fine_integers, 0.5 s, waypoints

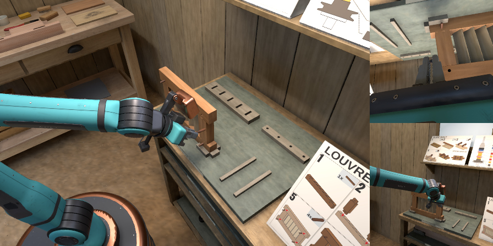R 519 -166 183, 70 2 -72, -7 100 -4, 7. Base. Camera 246 -649 771, 33 64 -70, 84 -54 -9
51919,-16564,18328,-1019,23699,-198,667,0,0,0

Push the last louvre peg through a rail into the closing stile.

51282,-12266,19907,-22,21836,-16,425,9,-3,-1
